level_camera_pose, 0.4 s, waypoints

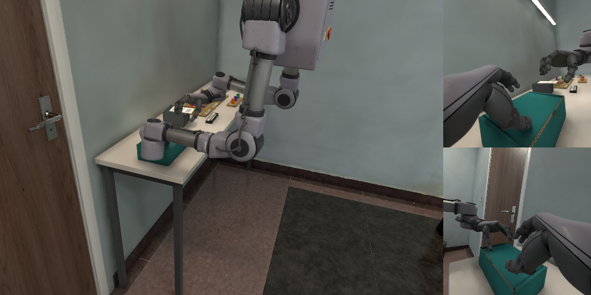R -126 476 1224, -30 65 -69, -79 -58 -21, 49, tips 15 15 125, 23 78 125, 5 79 125, -14 79 121, -35 79 110. L -211 519 1106, 17 62 77, 53 60 -60, 68, tips 17 -7 124, 24 -89 125, 5 -89 125, -15 -89 122, -37 -88 110. Base. Camera 624, 2 45 89, 100 -5 0
R468619556470565431421442479049t500500500i500500500m500500500r500500500l500500500 L447630527517562577553560440068t500500500i500500500m500500500r500500500l500500500 B500500500

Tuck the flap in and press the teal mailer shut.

L447629527518562576553559440074t494507499l500499500 B500501500
